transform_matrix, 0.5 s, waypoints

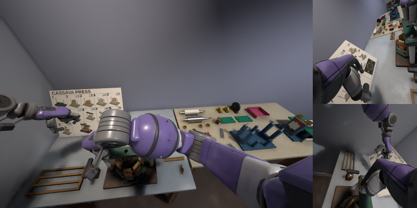R 354 112 219, 0 -1 -100, 62 78 0, 5, tips 15 31 125, 16 59 126, 6 44 70, -10 40 61. L 551 280 202, 0 0 -100, -50 87 0, 21, tips 17 -22 106, 17 -72 108, 6 -44 74, -10 -40 66. Base. Camera 138 -24 606, 73 -22 -65, -29 -96 0
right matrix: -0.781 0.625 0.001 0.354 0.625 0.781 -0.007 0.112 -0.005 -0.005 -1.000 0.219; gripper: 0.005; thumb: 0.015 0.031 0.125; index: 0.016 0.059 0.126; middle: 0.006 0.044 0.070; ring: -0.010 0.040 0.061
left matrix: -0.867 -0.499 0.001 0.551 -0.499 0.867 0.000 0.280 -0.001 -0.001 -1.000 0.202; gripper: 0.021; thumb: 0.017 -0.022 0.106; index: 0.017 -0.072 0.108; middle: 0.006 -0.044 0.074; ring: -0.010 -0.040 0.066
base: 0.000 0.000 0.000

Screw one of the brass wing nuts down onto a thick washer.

right matrix: -0.752 0.660 0.003 0.386 0.659 0.752 -0.005 0.133 -0.006 -0.002 -1.000 0.222; gripper: 0.000; thumb: 0.017 0.037 0.123; index: 0.016 0.054 0.124; middle: 0.006 0.044 0.069; ring: -0.010 0.041 0.061
left matrix: -0.867 -0.499 0.001 0.551 -0.499 0.867 -0.001 0.280 0.000 -0.001 -1.000 0.202; index: 0.017 -0.072 0.107; middle: 0.006 -0.044 0.073; ring: -0.010 -0.040 0.065
